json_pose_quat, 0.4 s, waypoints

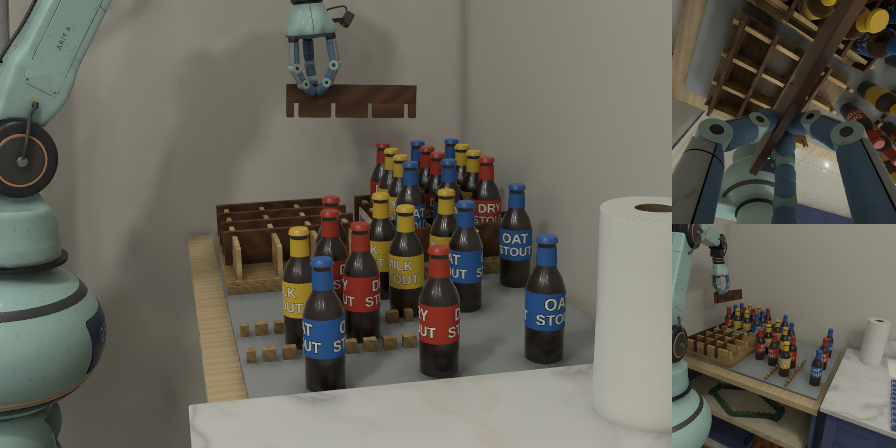R 498 186 322, 5 -3 -100, -1 -100 3, 5, tips 0 -13 147, 7 5 145, -7 6 145. Base. Camera 226 -1505 511, 17 95 -25, 98 -18 -3
{"arm": {"position": [0.498, 0.186, 0.322], "rotation": [0.017, 0.999, -0.007, 0.027], "gripper": 0.005, "thumb": [0.000, -0.013, 0.147], "index": [0.007, 0.005, 0.145], "middle": [-0.007, 0.006, 0.145]}, "base": [0.000, 0.000, 0.000]}

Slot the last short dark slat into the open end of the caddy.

{"arm": {"position": [0.396, 0.055, 0.309], "rotation": [-0.014, 0.999, -0.010, 0.051], "gripper": 0.000, "thumb": [0.000, 0.002, 0.139], "index": [0.005, -0.005, 0.141], "middle": [-0.007, -0.004, 0.142]}}
